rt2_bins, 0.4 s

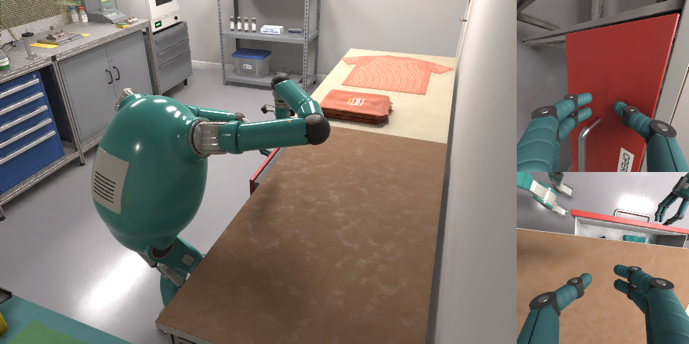R 422 -247 975, 16 7 -98, 87 46 17, 30, tips 0 -24 146, 12 23 147, -12 23 147. L 649 -18 731, 25 -79 -57, 18 -54 82, 30, tips 0 24 146, 12 -23 147, -12 -23 147. Base. Camera -749 -1156 1738, 63 57 -53, 65 -76 -3

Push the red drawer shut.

0 128 128 128 128 128 128 194 128 128 128 128 128 128 128 128 128 141 89 128 128 128 128 181 128 128 128 128 128 128 128 128 128 128 128 128
